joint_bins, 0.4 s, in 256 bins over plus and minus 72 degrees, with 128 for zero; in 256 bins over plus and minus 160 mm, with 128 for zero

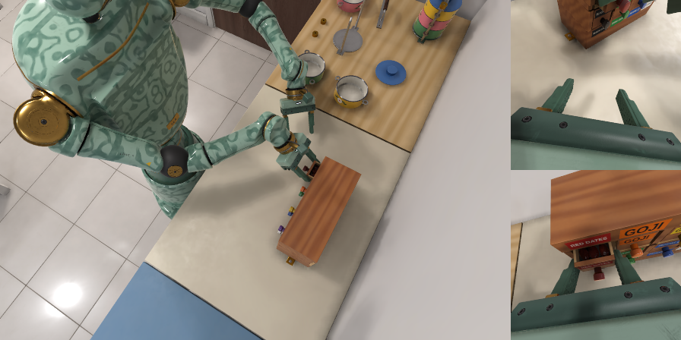R joints 50 -16 -53 56 13 -83 82, 606 91 137, 72 0 -69, -1 -100 0, 56. L joints 29 51 -44 99 83 -49 -12, 504 219 89, 46 -54 -71, -77 -64 0, 72. Torso joints 387. Base. Camera 656 -298 1090, -20 30 -93, 86 51 -2

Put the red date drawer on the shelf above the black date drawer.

125 129 129 133 128 124 128 157 128 128 128 128 128 128 128 167 128 128 128 128
